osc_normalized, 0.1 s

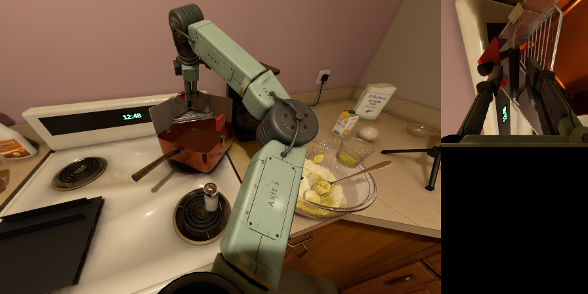R 863 -90 1156, 50 1 -86, -86 0 -50, 34. Base. Camera 238 -26 1358, 75 -23 -62, -30 -95 0

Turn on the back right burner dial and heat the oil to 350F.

[-0.011, -0.003, 0.022, 0.000, 0.000, 0.000, 0.43, 0.000, 0.000, 0.000]
